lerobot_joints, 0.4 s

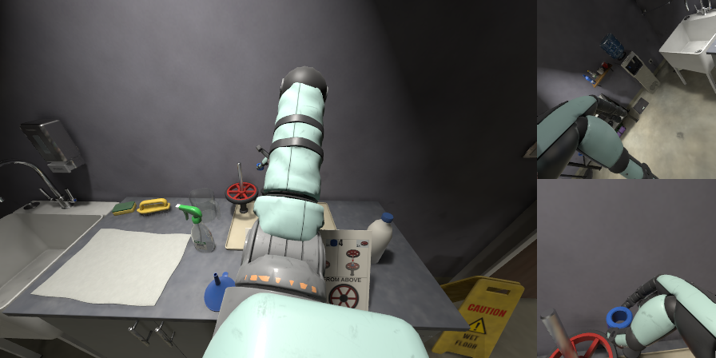R joints 5 131 -85 102 -23 -31 -102, 160 -783 305, 71 -22 -67, -29 -96 0, 17, tips 13 19 104, 13 60 105, 5 38 53. L joints 11 128 21 81 155 -103 41, 350 436 658, 0 0 -100, -100 0 0, 81, tips 13 10 103, 18 -89 104, 3 -90 105. Torso joints 448. Base. Head -80 33. Camera 5 -88 700, 14 -82 -55, -99 -17 0
{"right_j1.pos": 5.5, "right_j2.pos": 131.3, "right_j3.pos": -85.1, "right_j4.pos": 102.0, "right_j5.pos": -23.4, "right_j6.pos": -31.3, "right_j7.pos": -102.4, "right_grip.pos": 22, "right_thumb_x.pos": 13.2, "right_thumb_y.pos": 18.8, "right_thumb_z.pos": 104.3, "right_index_x.pos": 12.9, "right_index_y.pos": 60.0, "right_index_z.pos": 105.3, "right_middle_x.pos": 5.4, "right_middle_y.pos": 37.6, "right_middle_z.pos": 52.8, "left_j1.pos": 10.5, "left_j2.pos": 128.4, "left_j3.pos": 21.1, "left_j4.pos": 81.4, "left_j5.pos": 155.4, "left_j6.pos": -102.6, "left_j7.pos": 40.7, "left_grip.pos": 100, "left_thumb_x.pos": 12.7, "left_thumb_y.pos": 10.3, "left_thumb_z.pos": 103.3, "left_index_x.pos": 17.8, "left_index_y.pos": -89.0, "left_index_z.pos": 104.3, "left_middle_x.pos": 3.5, "left_middle_y.pos": -89.5, "left_middle_z.pos": 105.3, "t1.pos": 447.6, "forward.pos": 0.0, "left.pos": 0.0, "turn_left.pos": 0.0, "pan.pos": -80.2, "tilt.pos": 33.4}

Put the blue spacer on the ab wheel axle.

{"right_j1.pos": 20.2, "right_j2.pos": 128.7, "right_j3.pos": -88.3, "right_j4.pos": 89.7, "right_j5.pos": -69.2, "right_j6.pos": -20.3, "right_j7.pos": -77.9, "right_grip.pos": 3, "right_thumb_x.pos": 14.1, "right_thumb_y.pos": 31.7, "right_thumb_z.pos": 101.3, "right_index_x.pos": 14.4, "right_index_y.pos": 47.2, "right_index_z.pos": 102.3, "right_middle_x.pos": 5.4, "right_middle_y.pos": 37.6, "right_middle_z.pos": 52.7, "left_j1.pos": 10.5, "left_j2.pos": 128.5, "left_j3.pos": 21.1, "left_j4.pos": 81.4, "left_j5.pos": 155.4, "left_j6.pos": -102.5, "left_j7.pos": 40.6, "left_grip.pos": 100, "left_thumb_x.pos": 12.7, "left_thumb_y.pos": 10.3, "left_thumb_z.pos": 103.3, "left_index_x.pos": 17.8, "left_index_y.pos": -89.0, "left_index_z.pos": 104.3, "left_middle_x.pos": 3.5, "left_middle_y.pos": -89.5, "left_middle_z.pos": 105.3, "t1.pos": 447.6, "forward.pos": 0.0, "left.pos": 0.2, "turn_left.pos": 0.0, "pan.pos": -80.1, "tilt.pos": 33.4}
